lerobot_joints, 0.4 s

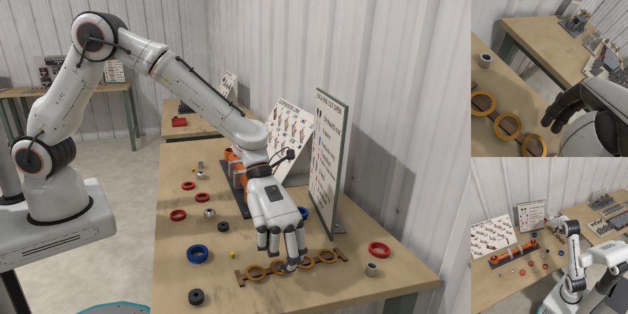R joints 37 32 100 -65 50 87, 501 -463 54, -1 1 -100, -16 -99 0, 51, tips 21 30 176, 34 102 178, 9 103 178, -14 57 94, -30 56 84. Torso joints 529. Base. Camera 115 -902 549, 48 79 -38, 85 -53 -3
{"j1.pos": 36.5, "j2.pos": 31.6, "j3.pos": 100.1, "j4.pos": -65.0, "j5.pos": 49.9, "j6.pos": 87.0, "grip.pos": 37, "thumb_x.pos": 21.3, "thumb_y.pos": 30.0, "thumb_z.pos": 176.4, "index_x.pos": 33.8, "index_y.pos": 101.9, "index_z.pos": 177.9, "middle_x.pos": 8.8, "middle_y.pos": 102.7, "middle_z.pos": 177.9, "ring_x.pos": -14.0, "ring_y.pos": 57.1, "ring_z.pos": 93.6, "little_x.pos": -30.2, "little_y.pos": 55.7, "little_z.pos": 84.3, "t1.pos": 529.3, "forward.pos": 0.0, "left.pos": 0.0, "turn_left.pos": 0.0}

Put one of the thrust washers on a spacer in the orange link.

{"j1.pos": 36.6, "j2.pos": 34.5, "j3.pos": 100.0, "j4.pos": -67.2, "j5.pos": 47.7, "j6.pos": 91.3, "grip.pos": 33, "thumb_x.pos": 21.4, "thumb_y.pos": 34.2, "thumb_z.pos": 176.2, "index_x.pos": 33.8, "index_y.pos": 100.0, "index_z.pos": 177.9, "middle_x.pos": 8.8, "middle_y.pos": 98.9, "middle_z.pos": 177.7, "ring_x.pos": -15.0, "ring_y.pos": 57.1, "ring_z.pos": 93.5, "little_x.pos": -29.8, "little_y.pos": 55.7, "little_z.pos": 84.3, "t1.pos": 529.4, "forward.pos": -0.1, "left.pos": 0.2, "turn_left.pos": 0.0}
